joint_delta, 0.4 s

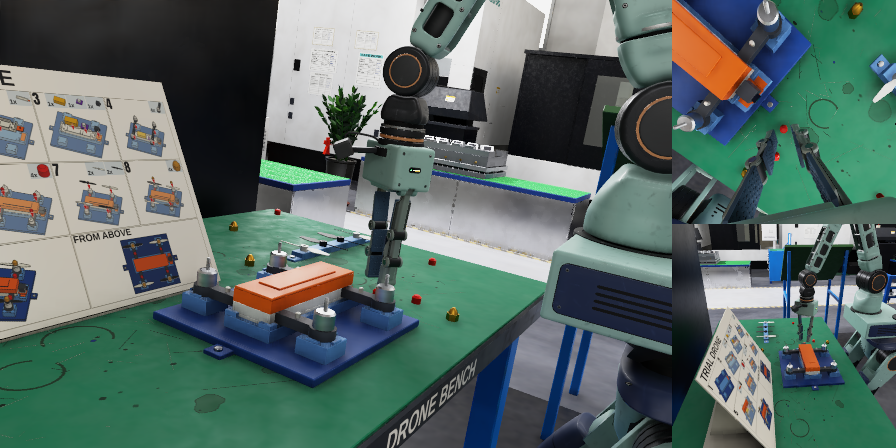R joints -10 18 -1 137 0 25 -46, 349 51 46, 0 0 -100, 82 -57 0, 27. Torso joints 343. Base. Camera -10 855 287, 47 -86 -21, -85 -50 13

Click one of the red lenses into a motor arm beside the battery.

R498517500498499485502500 B500500500
